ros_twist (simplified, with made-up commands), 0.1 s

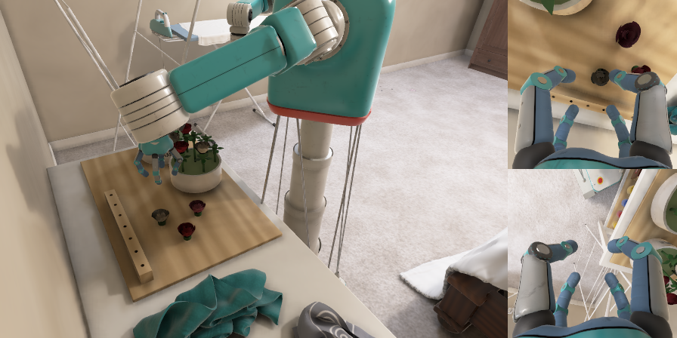R 303 -177 267, 0 1 -100, 93 36 0, 54, tips 0 -33 123, 34 0 123, 0 34 123, -33 0 123. L 381 280 163, -1 0 -100, -93 -37 1, 60, tips 0 36 123, 36 0 123, 0 -37 123, -37 0 122. Base. Camera -41 955 723, 19 -79 -58, -96 -26 4

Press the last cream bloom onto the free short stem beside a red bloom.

right_twist: {linear: {x: 0.000, y: 0.000, z: 0.000}, angular: {x: 0.00, y: 0.00, z: 0.00}}
right_gripper: {position: 0.054}
right_thumb: {thumb_x: 0.000, thumb_y: 0.000, thumb_z: 0.000}
right_index: {index_x: 0.000, index_y: 0.000, index_z: 0.000}
right_middle: {middle_x: 0.000, middle_y: 0.000, middle_z: 0.000}
right_ring: {ring_x: 0.000, ring_y: 0.000, ring_z: 0.000}
left_twist: {linear: {x: -0.018, y: 0.094, z: -0.173}, angular: {x: 0.00, y: 0.00, z: 0.00}}
left_gripper: {position: 0.060}
left_thumb: {thumb_x: 0.000, thumb_y: 0.000, thumb_z: 0.000}
left_index: {index_x: 0.000, index_y: 0.000, index_z: 0.000}
left_middle: {middle_x: 0.000, middle_y: 0.000, middle_z: 0.000}
left_ring: {ring_x: 0.000, ring_y: 0.000, ring_z: 0.000}
cmd_vel: {linear: {x: 0.000, y: 0.000}, angular: {z: 0.00}}
